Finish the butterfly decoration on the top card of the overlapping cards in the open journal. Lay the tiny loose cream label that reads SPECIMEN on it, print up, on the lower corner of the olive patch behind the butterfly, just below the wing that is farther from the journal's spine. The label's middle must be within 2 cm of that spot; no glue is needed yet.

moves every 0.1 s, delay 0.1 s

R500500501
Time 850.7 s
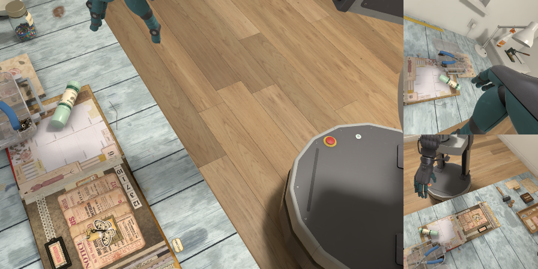C555 R465619389500600501404500528093t515490622i521603619m504605623r487605619l472601598e516577387

Rt507504501i500503499m500501500
Rt534523501i501509496m500510498r500504498
Rt556553489i503523487m500522492r498514493l497504497
Rt553579469i505530479m500532485r497523486l494509493
Rt517588454i504527478m501530481r496529478l491515487
Rt487569459i503515485m501520485r497521483l491515485
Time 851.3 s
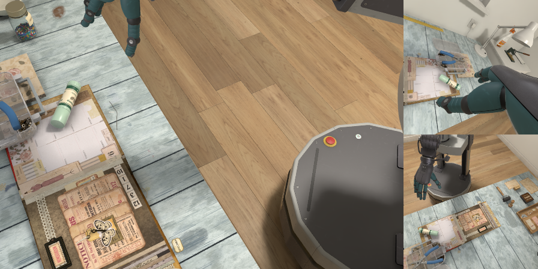C555 R465619389500600501404500528075t570535614i524624608m504626616r486618613l469605596e517577387

Rt479538477i501503497l495506493
Rt487513493i501498502m500505496r499505494l498502498
Rt492498506i501491509m500479515r500495505l500498502
Rt491489514i502485513m500425520r502450523l502479515
Rt484482517i502480515m501392488r506403506l511438515
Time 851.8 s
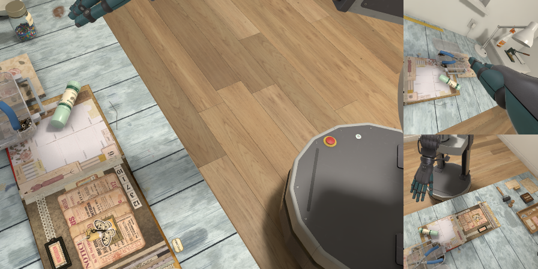C555 R465619389500600501404500528023t558602576i527635598m505643604r483639596l461617585e517577387

Rt479481513m501407458r508400473l517419490
Rt482487506i501491505m501452458r503433455l516433469
Rt489493502i500492504m500488478r500475465l511468468
Rm500497491r502494482l506492484
Rt500498502m500499493r501498491l502499495
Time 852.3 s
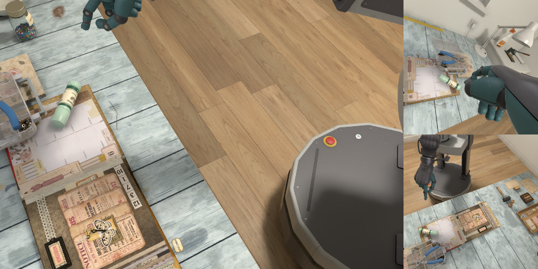C555 R465619389500600501404500528000t535581594i529615613m506530582r490529581l478532579e517577387

R501502498500499500500t500498502r501500495l501499497
R504505492500496500500t500498500r500500497l502500497
R509510482499492500500t500499499
R514515472499488501500l502500497
R517519466500485501500
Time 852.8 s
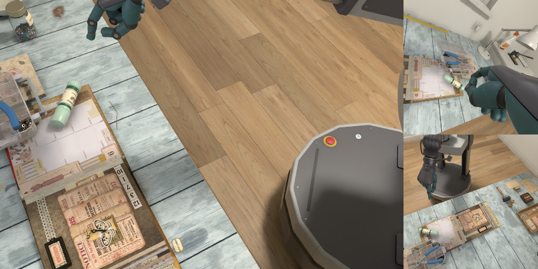C555 R467621384500600501402500522000t533578595i529610615m505529574r492526568l481529568e519579385

R517520465499484501500
R516521466499484501500l501500498
R516521467499483501500
R515521469499483501500
R515521470499484501500
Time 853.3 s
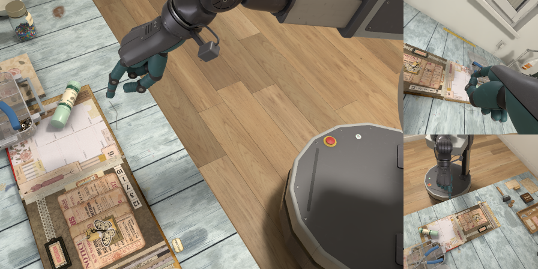C555 R477633364498600500400498491000t533578594i529610615m505529574r492526568l481529565e529590377

R514521472498484501500
R513521474498483500500
R511521476499483500500
R511521477499483501500
R510521478499483501500
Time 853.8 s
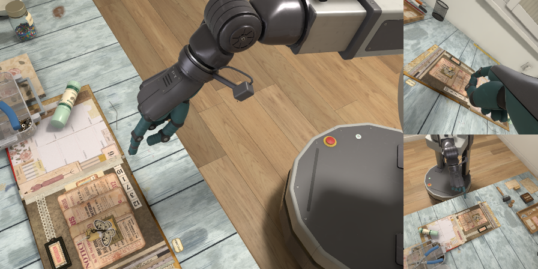C555 R484645348496600498408496461000t533578594i529610615m505529574r492526568l481528565e533600371

R509521481499484501500
R509521482499484501500
R508521484499483501500
R507520486499485500500
R506520487499489500500
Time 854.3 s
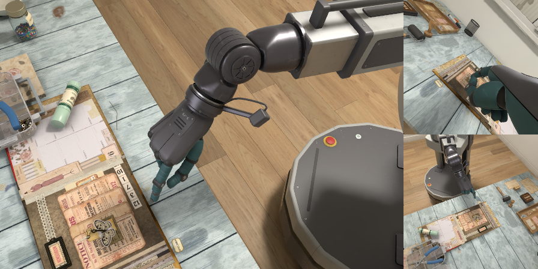C555 R489655338495600497423494436000t533578594i529610615m505529574r492526568l481528565e534611368

R505517490499493500500
R503513494
R501508497
hold
hold
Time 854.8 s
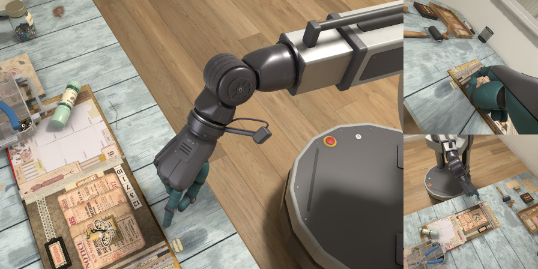C555 R492665331495600495434493425000t533578594i529610615m505529574r492526568l481528565e533618366

hold
R500500501
hold
R499500502
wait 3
R500502501
R500508501e500509499
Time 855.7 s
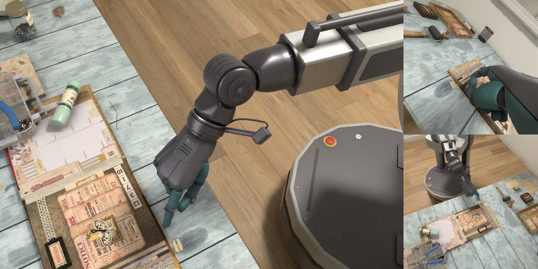C555 R492665332496600495434493425000t533578594i529610615m505529574r492526568l481528565e533618366

R500515501e500516499
R499515501e500515499
R499509501e500509500
hold
R500500501
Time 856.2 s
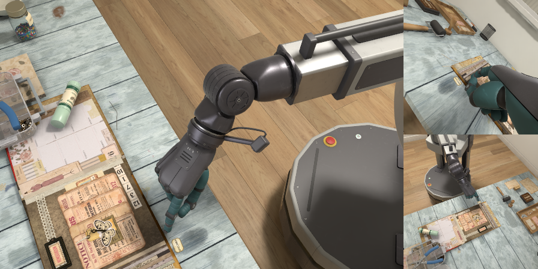C555 R492671332496600495434493425000t533578594i529610615m505529574r492526568l481528565e533624366

hold
hold
R501504499499500501500
R504509496498500502500
R506516494496500504500
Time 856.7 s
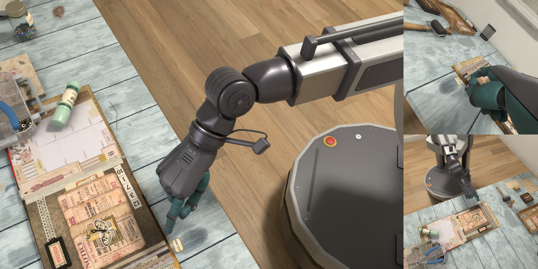C555 R492673331494600494434492425000t533578594i529610615m505529574r492526568l481528565e534625366

R507520493494500505500
R506520495495500504500
R504518497496500503500
R501513499
R500508500
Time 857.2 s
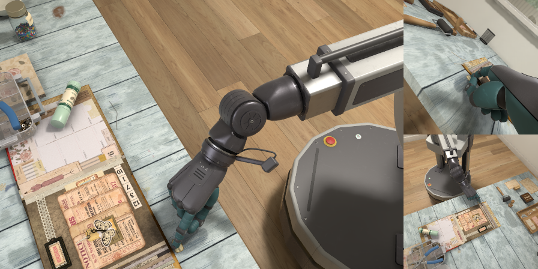C555 R495683327487598486435481426000t533578594i529610615m505529574r492526568l481528565e540636367

hold
R500502501500500500500
hold
R499501501
Ri500497502
R499501503
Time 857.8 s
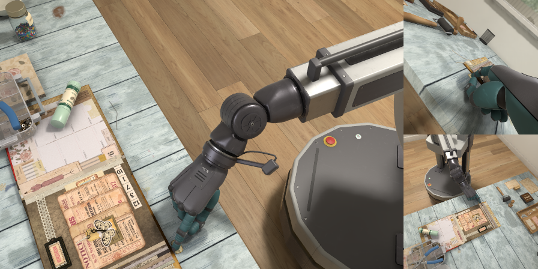C555 R495684327487598485435480427000t533578594i529613614m505529574r492526568l481528565e541638367

R498501506i500496502
R497501510i499495502
R497500513i499494503
R496500515
R496501516i499495502
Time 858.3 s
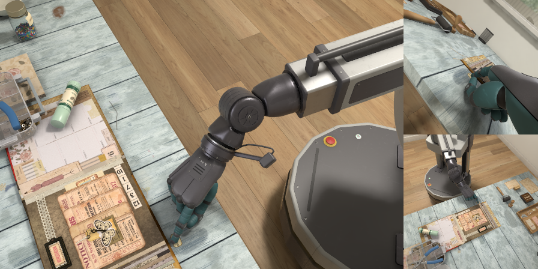C555 R494684331487598485435480427000t533578594i530612615m505529574r492526568l481528565e540638370

R496501516i499497501
R496501516i499496502
R496501515i499496502
R496501515i499494502
R496501516i498493502
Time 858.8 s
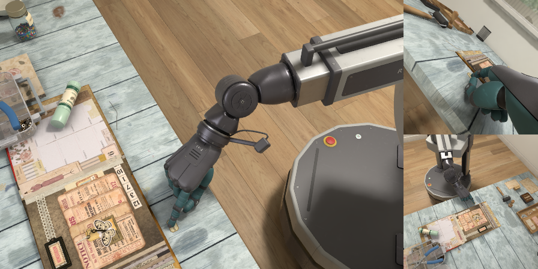C555 R493684339487598485435480427000t533578594i529612615m505529574r492526568l481528565e539638376

R496501516
R496501516
R496502515
R496502515i500495502
R496502516
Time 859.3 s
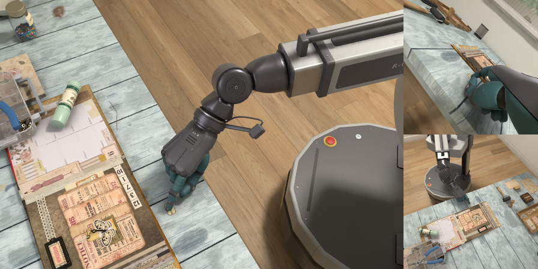C555 R491684347487598485435480427000t533578594i528610615m505529574r492526568l481528565e537638382

R496501516
R496501516
R496502515
R496502515
R496502516
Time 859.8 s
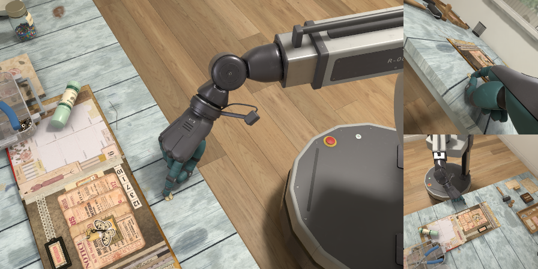C555 R489684355487598485435480427000t533578594i529610616m505529574r492526568l481528565e536638388

R496502516
R496502516
R496502516i499495502
R496502515
R496501515
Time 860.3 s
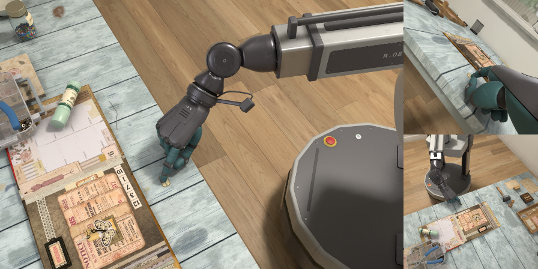C555 R487684362487598485435480427000t533578594i529610616m505529574r492526568l481528565e534638395

R496501516i499496502
R496502516
R496502516
R496501515
R496501516
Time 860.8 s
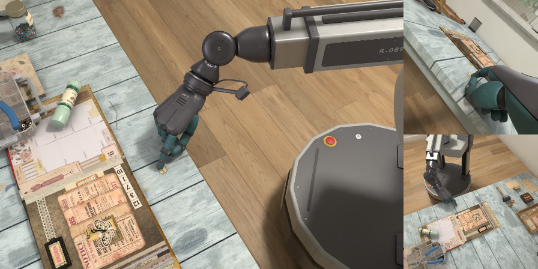C555 R486684369487598485435480427000t533578594i529611615m505529574r492526568l481528565e533638401

R496502515i499495502
R496502515
R496502516
R496501516
R496501515i500494502
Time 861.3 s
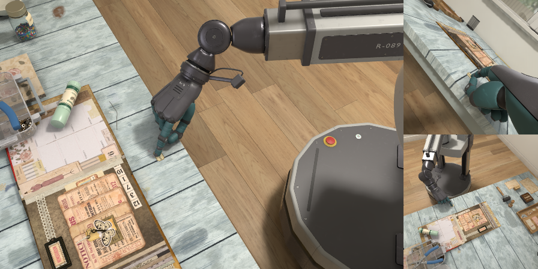C555 R484684377487598485435480427000t533578594i529611616m505529574r492526568l481528565e531638407

R496502515
R496502516
R497502516i499495502
R497502515
R496502515
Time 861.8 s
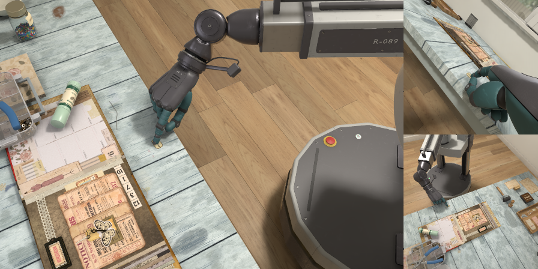C555 R482684386487598485435480427000t533578594i530610615m505529574r492526568l481528565e529638414

R495501516
R496501516
R496502516
R496502516
R496502515
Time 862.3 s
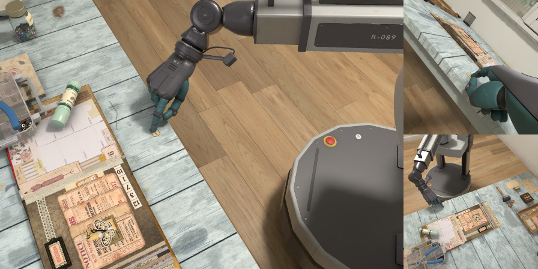C555 R480684394487598485435480427000t533578594i529610616m505529574r492526568l481528565e527638420

R496502515i498495502
R496502516
R496501516
R496501516
R496502516
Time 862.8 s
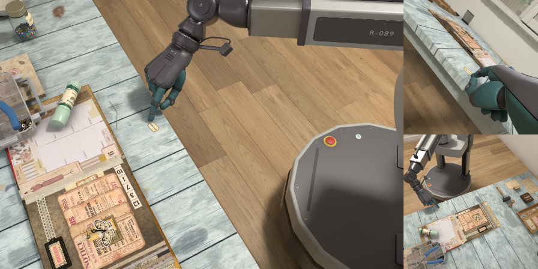C555 R478684401487598485435480427000t533578594i529610615m505529574r492526568l481528565e525638426

R496502516
R496501515
R496501516i499494503
R497501516
R497501514
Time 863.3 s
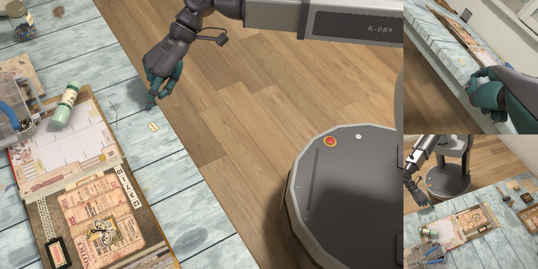C555 R477684408487598485435480427000t533578594i529611615m505529574r492526568l481528565e523638433

R497501512
R497500509i498493503
R498497505
R498493502i498492502
R497489502i498493502
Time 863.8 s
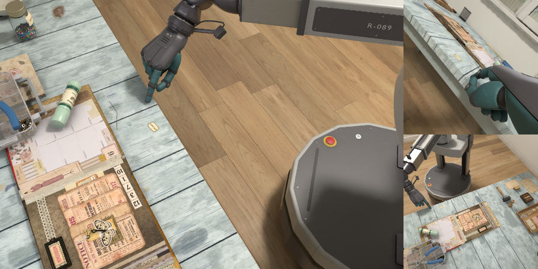C555 R476683413487598485435480427000t533578594i528608617m505529574r492526568l481528565e522637437

R496485503i500502499
R497488504i502507497
Ri502508497
R499500501
hold
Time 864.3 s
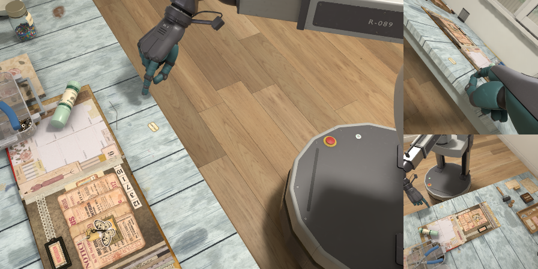C555 R474677414487598486435481427000t533578594i529609616m505529574r492526568l481528565e520632438

R500500500
R501500496
R503501491
R505502484
R506503477
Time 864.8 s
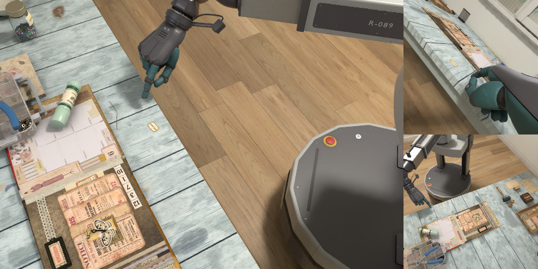C555 R475678411488598486435481427000t533578594i529610616m505529574r492526568l481528565e521633436

R507504474
R507506474
R506508477
R505510481
R503510488
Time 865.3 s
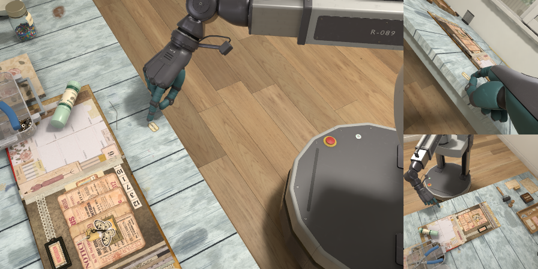C555 R479681397487598486435481427000t533578594i529610616m505529574r492526568l481528565e525635424

R501508495
R500505499
hold
hold
Ri500496502
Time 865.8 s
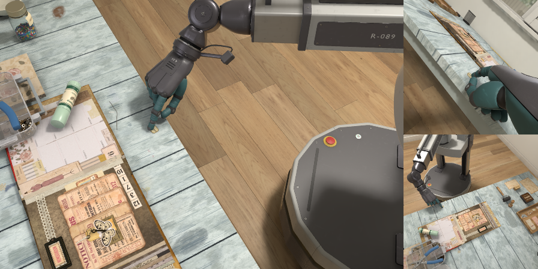C555 R479684395487598485435480427000t533578594i529613614m505529574r492526568l481528565e526638421

R500501502
R499501505i500495502
R498501508i500494502
R498501510
R498501512i499494503
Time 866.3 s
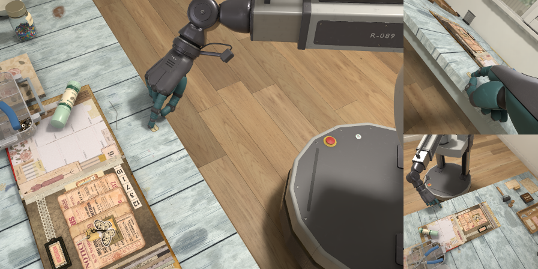C555 R479684396487598485435480427000t533578594i530613614m505529574r492526568l481528565e526638422

R498501513
R497501512i498494503
R497501512
R498501513i498495502
R498502513i498494502
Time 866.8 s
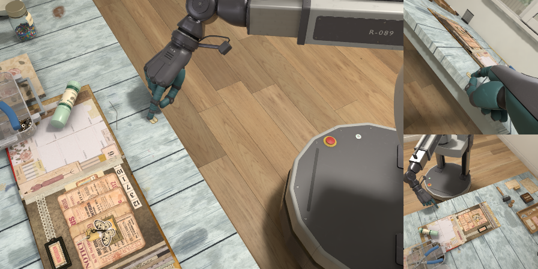C555 R478684402487598485435480427000t533578594i529612615m505529574r492526568l481528565e524638427

R498502512
R497502513i499493502
R497501513
R498501512
R498501510i499492503
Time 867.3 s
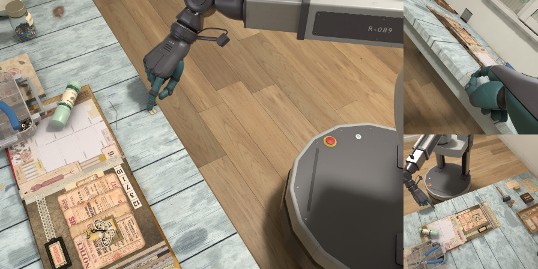C555 R477684408487598485435480427000t533578594i529610615m505529574r492526568l481528565e523638432

R498501508
R498499505501500500500i499492503
R498495503
R498490502i499494502
R496486504i499497501
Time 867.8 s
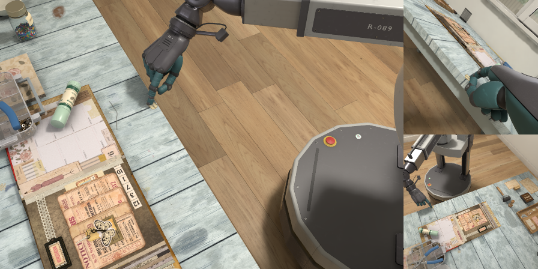C555 R477682411487598485435480426000t533578594i528603618m505529574r492526568l481528565e523637435

R496487504i500505499
R497493503i501507498
R499498501i501507498
hold
hold
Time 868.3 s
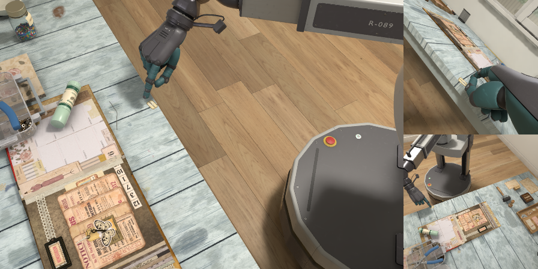C555 R475678412487598486435481426000t533578594i529609616m505529574r492526568l481528565e521633436

Rt500499502
Rt499486514i499499501m500503511r500500501
Rt494460526i497496502m500521535r500501503l501501500
Rt487430528i496494503m500547547r500503507l501501502
Rt487429516i496495502m501567536l501503505
Rt487446503m501559516
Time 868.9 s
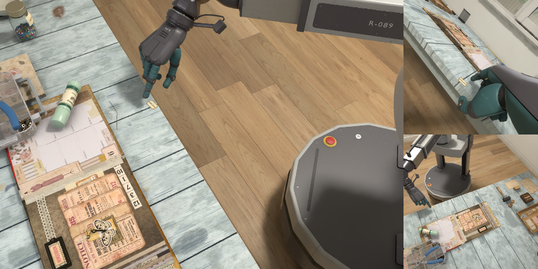C555 R475678412487598486435481426036t526531623i525606618m505557615r492528572l481529566e521633435

Rr500501502
Rr500501502
Rl501501502
Rt499502500i500497501m500496500r499502502
R500500500500501500500t500507500i500494502m500492500
R499500499499502501500t500510500i500491503m500489500
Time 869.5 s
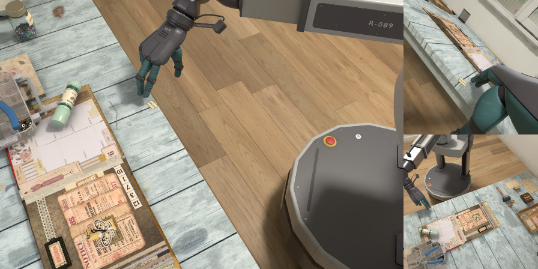C555 R475678412487598486435481426093t515491622i524604619m506605623r492530577l481532570e521633435

R499500497498502502500t500511500i500490503m500489500
R500500496498503502500t500511500i500490502m500489500
R499500495497505503500t500511500i500490501m500489500
R499500494497505504500t500510500i500489501m500489500
R499500493497505504500t500507500i500489500m500489500
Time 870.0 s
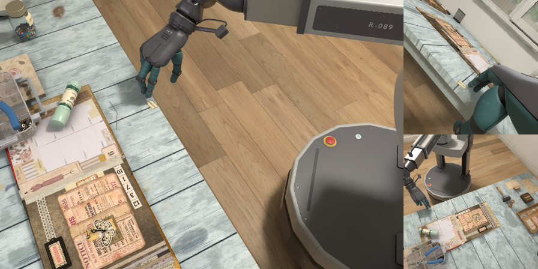C555 R475678410484597484432477430070t515505622i524591623m506589623r491532578l481532571e524634433

R499500492497506504500t500506500i500489500m500488500
R499501492496507504500t500505500i500489500m500488500
R499501492496507504500t500506500i500489500m500488500
R499501492496506505500t499507500i500490500m500495500
R499501492496506505500t499508500i500495500m500496500
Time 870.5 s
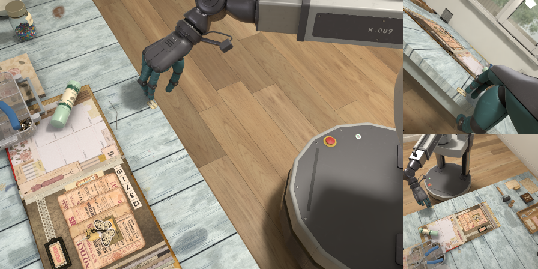C555 R474678405473594480426467441039t516517622i524572623m506570623r491532578l481532571e530638429

R499502493497507504500t500508500i500497500
R499502493497506504500t500505500
R499502493497505504500t500505500
R499502494497505503500t500506498i500496499m500497499r500499499l501500499
R499502495497504503500t500502500i500499500m501500500l501501500
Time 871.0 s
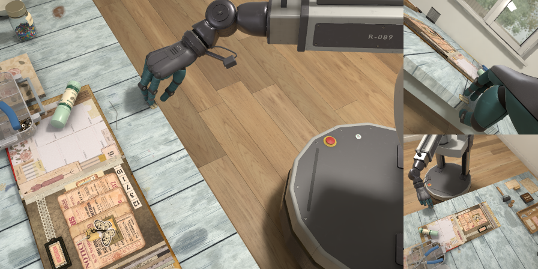C555 R473678401464591478424458451025t515526622i524566623m506566623r491532578l481532571e535642423

R499501496498503502500t500502500
R499500498499502501500m500501500
R500500500500501501500i500501500
hold
hold
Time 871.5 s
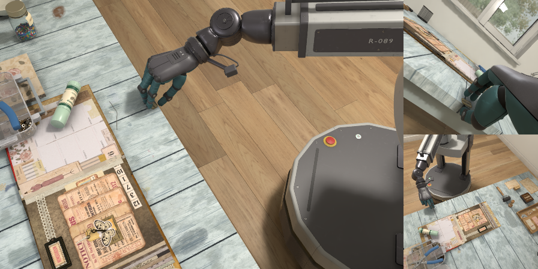C555 R473679398459588478423453457020t515530622i524565623m506565623r491531578l482532570e538644421

R498502499
R496504498
R496504499
R497503500
R498503500
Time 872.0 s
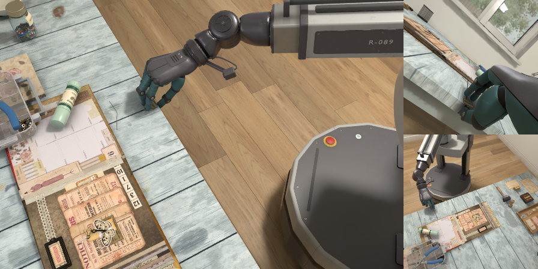C555 R472680397458588478423453457021t515529622i524566623m506565623r491531578l482532570e537645420

R499503500
Rt500502499
hold
hold
R501503501498500502500t500500499i500502500m500502500
R503503503497500504500
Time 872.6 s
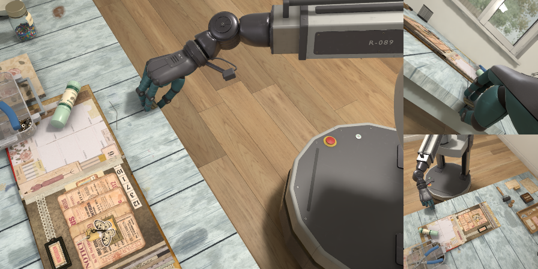C555 R472681397458588478423452457022t515528622i524566623m506566622r491531578l482532570e537645420

R504503504497500504500m501502501
R504502504497500505500t500499501
R504501503498500505500
R503501502498500503500m500499500
Rm499498499
